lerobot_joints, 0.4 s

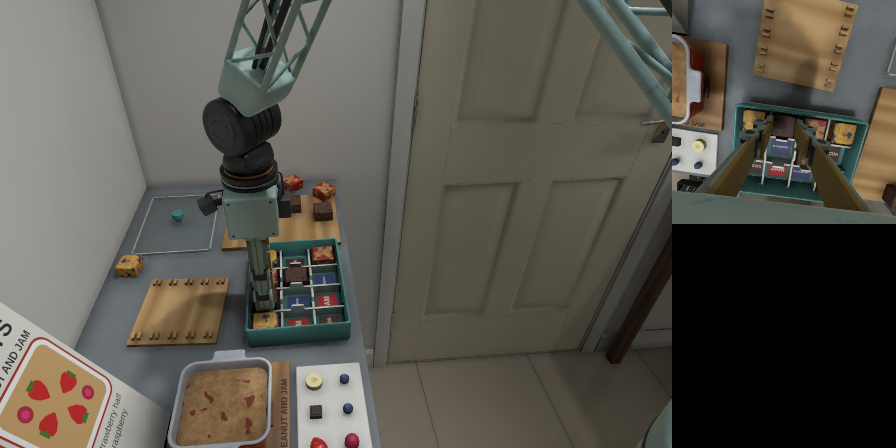R joints 39 43 108 0 30 -40, 609 -462 56, -1 1 -100, 2 -100 -1, 42. Torso joints 171. Camera 534 184 677, -7 -80 -59, -100 9 0
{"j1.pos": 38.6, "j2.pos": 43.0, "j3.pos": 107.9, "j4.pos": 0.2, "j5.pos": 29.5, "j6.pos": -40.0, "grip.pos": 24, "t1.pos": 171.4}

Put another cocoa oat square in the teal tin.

{"j1.pos": 38.6, "j2.pos": 43.3, "j3.pos": 108.2, "j4.pos": 0.2, "j5.pos": 28.8, "j6.pos": -40.0, "grip.pos": 23, "t1.pos": 171.4}
